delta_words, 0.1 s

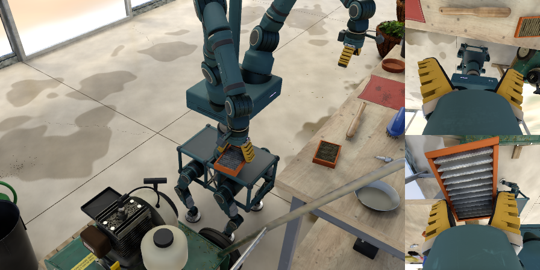R 105 815 930, 0 100 0, -86 0 51, 71. L 553 651 1281, 0 100 0, -63 0 -78, 87. Camera 1819, -1 62 79, 100 1 0

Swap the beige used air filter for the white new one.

R left 53 away 1 cw 1 close 10 L right 0 open 1
